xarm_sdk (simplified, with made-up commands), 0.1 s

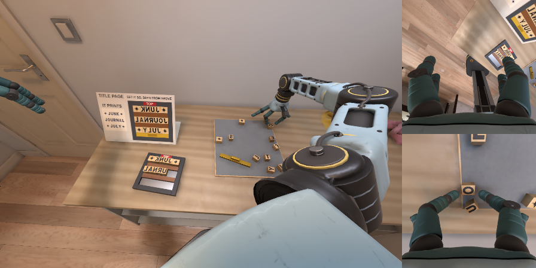R 345 -675 53, 0 0 -100, 61 79 0, 32, tips 19 -24 131, 19 24 131, -19 94 114, -19 -94 114. L 563 169 382, 0 0 -100, 0 -100 0, 112, tips 19 66 131, 19 -66 131, -19 -66 131, -19 66 131. Base. Head -36 50. Camera 115 -47 601, 52 -38 -77, -59 -81 0
right.set_servo_cartesian([345.0, -675.1, 52.6, 179.8, 0.0, 142.4])
right.set_gripper_position(246)
right.move_thumb(18.6, -24.4, 131.0)
right.move_index(18.6, 24.2, 131.3)
right.move_middle(-18.6, 94.0, 113.5)
right.move_ring(-18.6, -94.0, 113.5)
left.set_servo_cartesian([563.4, 168.8, 381.6, -179.9, 0.1, 0.0])
left.set_gripper_position(850)
left.move_thumb(18.6, 66.1, 131.0)
left.move_index(18.6, -66.1, 131.0)
left.move_middle(-18.6, -66.1, 131.0)
left.move_ring(-18.6, 66.1, 131.0)
base.move(0.0, 0.0, 0.0)
head.move(-36.0, 50.0)

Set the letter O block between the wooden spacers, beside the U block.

right.set_servo_cartesian([344.5, -675.1, 35.4, 179.9, 0.0, 142.3])
right.set_gripper_position(248)
right.move_index(18.6, 24.6, 131.0)
right.move_middle(-18.6, 94.2, 113.3)
right.move_ring(-18.6, -94.2, 113.3)
left.set_servo_cartesian([563.7, 168.6, 381.6, -180.0, 0.0, 0.0])
base.move(0.0, -0.1, 0.0)
